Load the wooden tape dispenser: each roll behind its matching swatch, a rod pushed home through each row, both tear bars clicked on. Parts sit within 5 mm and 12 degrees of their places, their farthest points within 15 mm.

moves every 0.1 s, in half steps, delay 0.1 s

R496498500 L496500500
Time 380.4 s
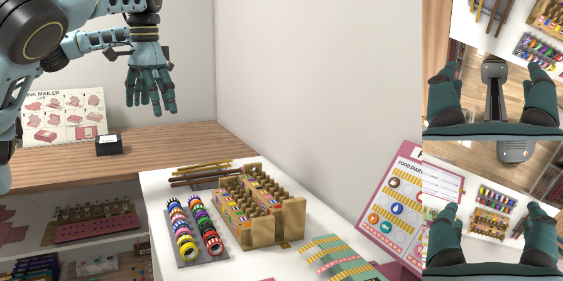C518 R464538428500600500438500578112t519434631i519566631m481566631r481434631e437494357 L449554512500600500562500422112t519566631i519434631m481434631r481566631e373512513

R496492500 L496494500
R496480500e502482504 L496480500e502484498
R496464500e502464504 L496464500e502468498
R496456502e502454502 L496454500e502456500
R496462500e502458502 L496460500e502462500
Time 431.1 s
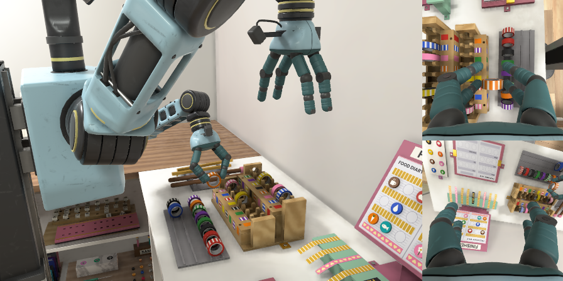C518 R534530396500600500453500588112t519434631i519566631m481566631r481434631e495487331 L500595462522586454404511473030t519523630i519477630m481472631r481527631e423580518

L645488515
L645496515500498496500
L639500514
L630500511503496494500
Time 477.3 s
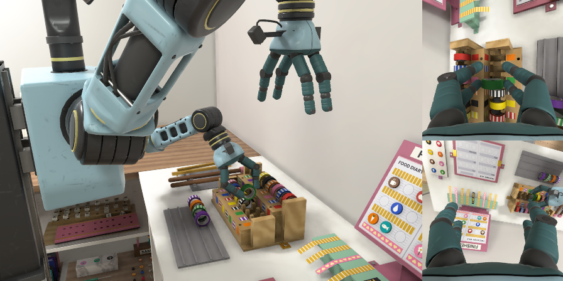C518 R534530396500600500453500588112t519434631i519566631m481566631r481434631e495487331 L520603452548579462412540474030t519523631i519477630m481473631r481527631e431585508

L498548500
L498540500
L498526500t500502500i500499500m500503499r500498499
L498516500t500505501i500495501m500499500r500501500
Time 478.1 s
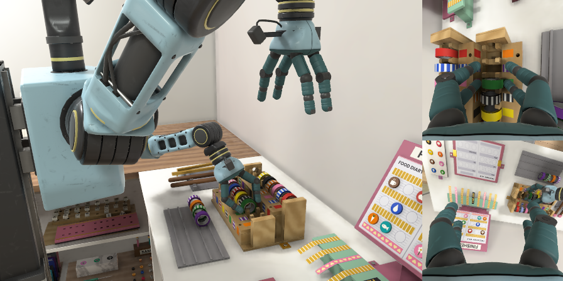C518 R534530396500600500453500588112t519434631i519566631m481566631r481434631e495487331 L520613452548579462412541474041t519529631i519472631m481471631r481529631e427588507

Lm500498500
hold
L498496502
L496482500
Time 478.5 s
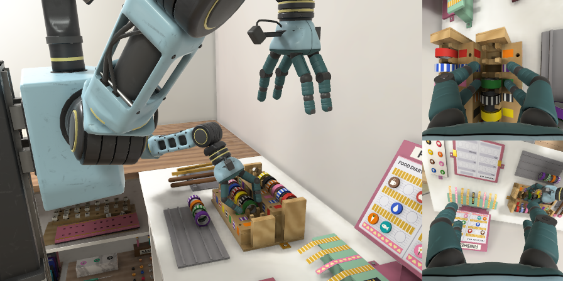C518 R534530396500600500453500588112t519434631i519566631m481566631r481434631e495487331 L520613452548579462412541474044t519531631i519470631m481471631r481530631e427588507

L490462499m500497500
L474440500500500504500
L452428502499500508500m500499500
L419444507497500516500m500501500
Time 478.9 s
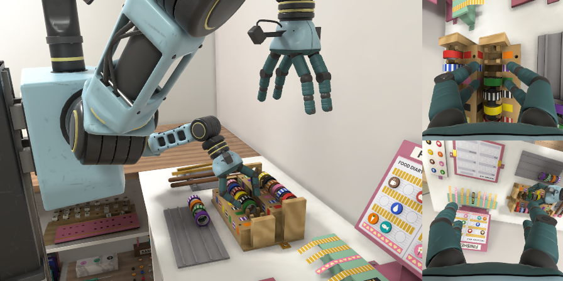C518 R534530396500600500453500588112t519434631i519566631m481566631r481434631e495487331 L518607452547579462412540474044t519531631i519470631m481469631r481530631e428587508

L394474513494502526500t500501500i500498500m500499500r500502500
L386506514491502533500
L394530515488504541500m500499500
L411542512488504543500
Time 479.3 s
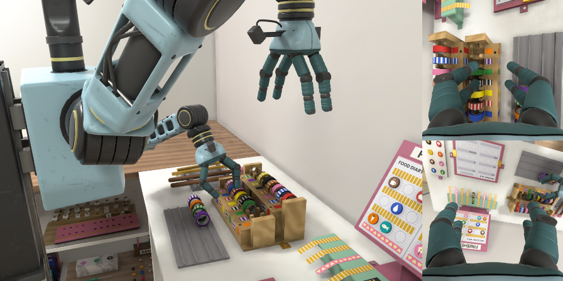C518 R534530396500600500453500588112t519434631i519566631m481566631r481434631e495487331 L503603454537583459408528473046t519531631i519469631m481468631r481531631e423586512

L427548510488504543500
L445544507491502537500
L459536504492502527500
L474522504
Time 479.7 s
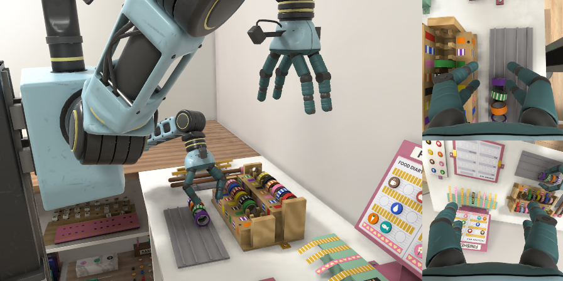C518 R534530396500600500453500588112t519434631i519566631m481566631r481434631e495487331 L492610455518587453404506474047t519531631i519469631m481468631r481532631e417586514

L486512503497500508500
hold
L498500500500500502500
hold
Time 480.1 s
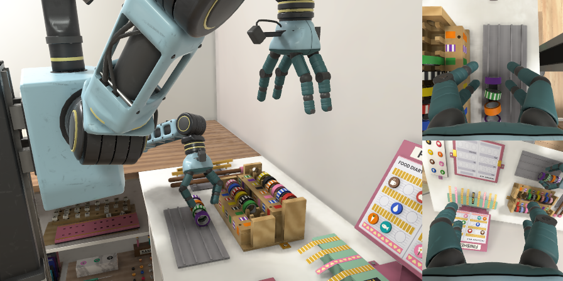C518 R534530396500600500453500588112t519434631i519566631m481566631r481434631e495487331 L490612456514587452404501474047t519531631i519469631m481468631r481532631e416586514

hold
L496514500
L496530500
L496546500
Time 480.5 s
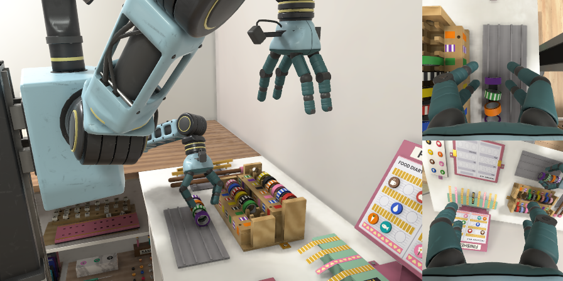C518 R534530396500600500453500588112t519434631i519566631m481566631r481434631e495487331 L490613455513587452403500474047t519531631i519469631m481468631r481532631e416586514

L496552500
L496548498
L496540500t500496500i500505500m500505500r500495500
L498526500
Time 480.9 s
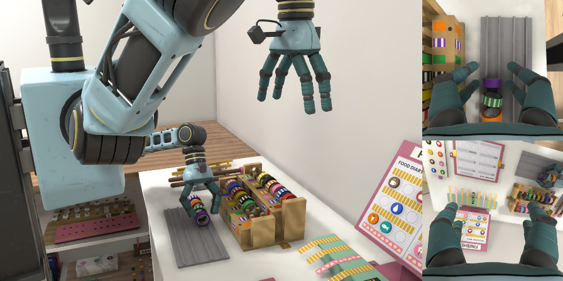C518 R534530396500600500453500588112t519434631i519566631m481566631r481434631e495487331 L490620455513587452403500474047t519531631i519469631m481468631r481532631e414588513

L498516500t500495500i500505500
Lt500496500i500505500m500505500r500495500
Lt500496500i500504500m500501500r500495500
Lt500498500i500504499m500505499r500495499
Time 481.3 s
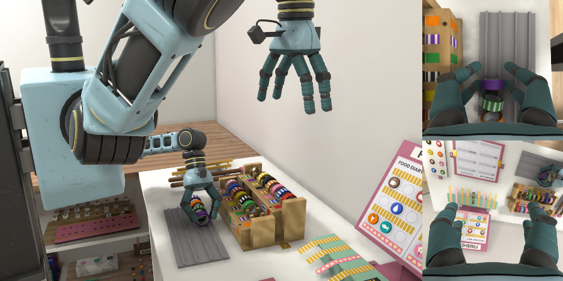C518 R534530396500600500453500588112t519434631i519566631m481566631r481434631e495487331 L490623455513587452403500474036t519526631i519474631m481472631r481527631e413588512

Li500503499
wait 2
L498482500
L500460500
L504426504
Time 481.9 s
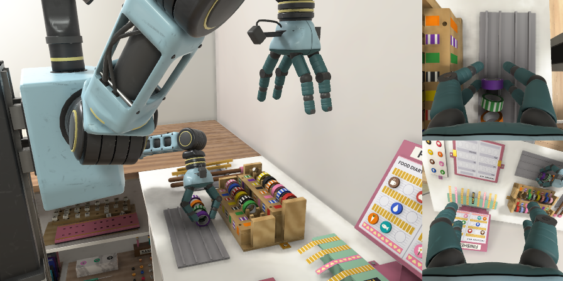C518 R534530396500600500453500588112t519434631i519566631m481566631r481434631e495487331 L490623455513587452403500474031t519524631i519478630m481473631r481527631e413588512

L511398509500500498500
L528382521503498492500
L545380534503498488500
L568394550503498486500
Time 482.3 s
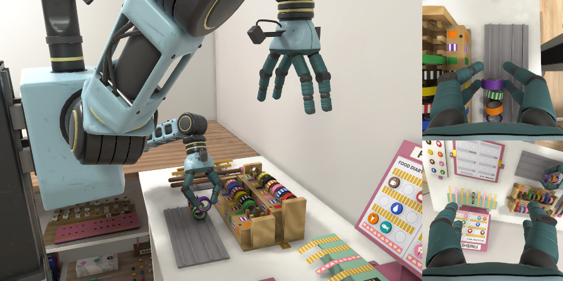C518 R534530396500600500453500588112t519434631i519566631m481566631r481434631e495487331 L491609457515587452404502473031t519524631i519478630m481473631r481527631e418586514

L587414564503498486500
L602442575503498488500
L611466580
L615484584503498492500
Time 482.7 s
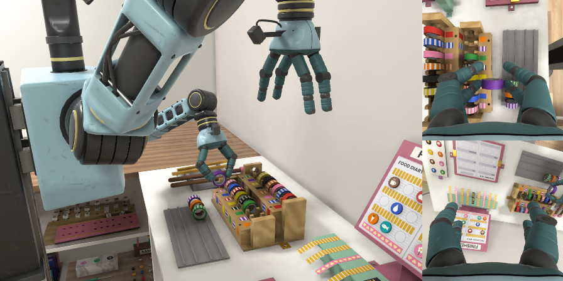C518 R534530396500600500453500588112t519434631i519566631m481566631r481434631e495487331 L504595466521586454404508473031t519524631i519478630m481473631r481527631e428580516

L617494585
L613498582503498494500
L606500578503498494500
L587500566
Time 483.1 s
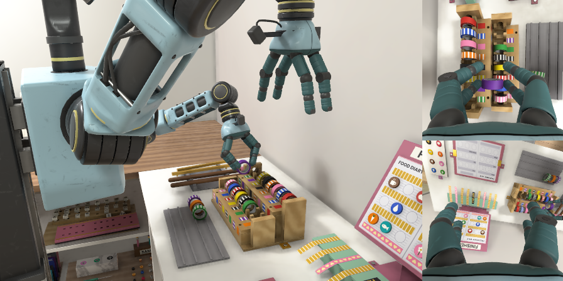C518 R534530396500600500453500588112t519434631i519566631m481566631r481434631e495487331 L522593479523586454405511472031t519524631i519478630m481473631r481527631e439573514

L564502550
L537502531
hold
hold
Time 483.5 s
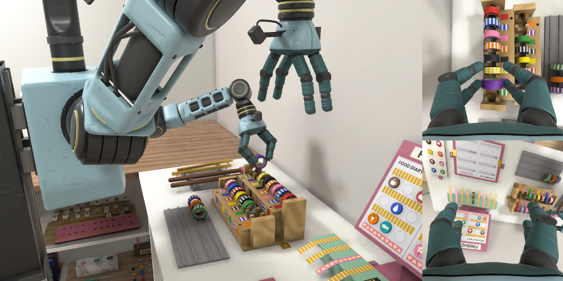C518 R534530396500600500453500588112t519434631i519566631m481566631r481434631e495487331 L535593488524586455405512472031t519524631i519478630m481473631r481527631e447567512

hold
hold
L500516500500500498500
L500532500502500496500
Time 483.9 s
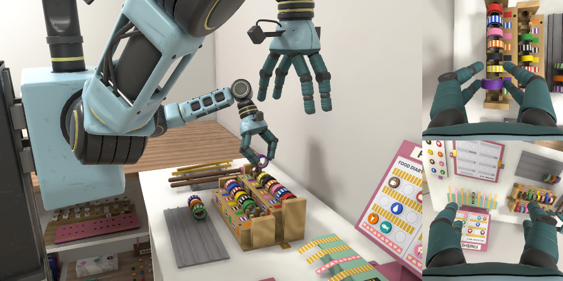C518 R534530396500600500453500588112t519434631i519566631m481566631r481434631e495487331 L535593488525586455405513472031t519524631i519478630m481473631r481527631e448567512

L498548500
L496554500
L498550502
L498542502
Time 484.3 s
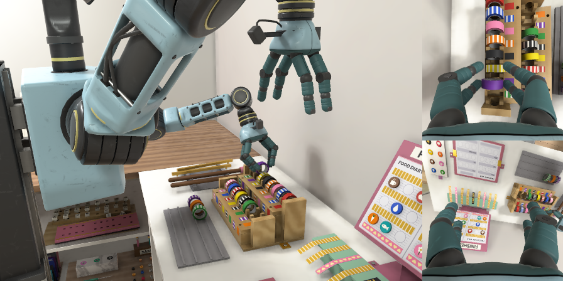C518 R534530396500600500453500588112t519434631i519566631m481566631r481434631e495487331 L536600488526586456405515472031t519524631i519478630m481473631r481527631e446569511

L498528500t500502500i500498500m500503500r500498500
Lt500504500i500495501m500499500r500501500
Lt500505500i500492501m500497500r500503500
Lt500504500r500503500
